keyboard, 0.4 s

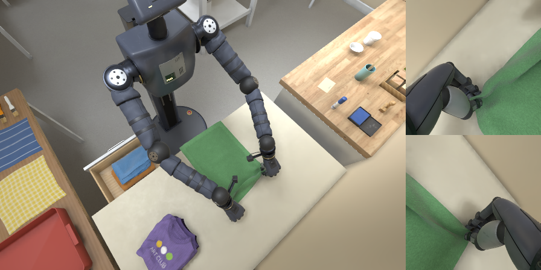R 169 1021 32, -5 100 3, 82 6 -57, 0, tips 16 34 125, 22 51 126, 4 45 124, -13 47 122, -28 49 109. L 347 1024 212, -1 100 1, -51 -1 86, 0, tips 16 -31 123, 22 -47 125, 4 -45 124, -13 -47 122, -28 -49 109. Base. Camera 1839, 2 92 38, 100 -2 0

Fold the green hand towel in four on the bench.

L> a2 w3 x1
